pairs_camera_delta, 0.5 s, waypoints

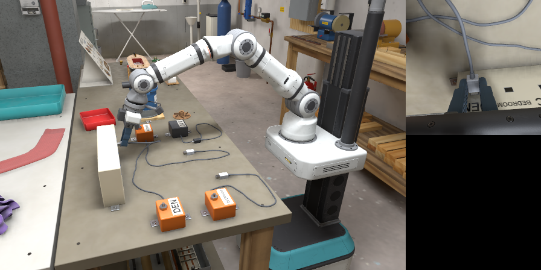R -277 22 1131, -33 89 32, 29 42 -86, 17. Base. Camera 1414, 0 -89 -45

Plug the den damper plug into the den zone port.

position x=-14 y=+2 z=-3 rotation rx=-0.1 ry=-0.1 rz=+0.3 grip=-17 | base forward=+0 left=+0 turn_left=+0.0
